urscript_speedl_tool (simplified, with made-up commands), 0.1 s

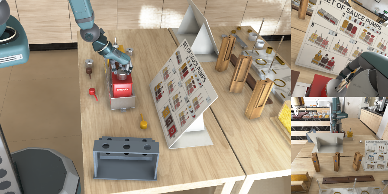R -51 753 1067, 5 98 21, 97 0 -23, 22, tips 7 21 123, 17 72 125, 6 45 63. Base. Camera 1723, 4 64 77, 100 -7 0

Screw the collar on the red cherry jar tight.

speedl(in_tool([-0.003, 0.002, 0.004, -0.04, 0.03, 0.05]), a=5)
rq_move(235)
set_thumb([0.000, 0.000, 0.000])
set_index([0.000, 0.000, 0.000])
set_middle([0.000, 0.000, 0.000])
set_base([0.000, 0.000, 0.00])
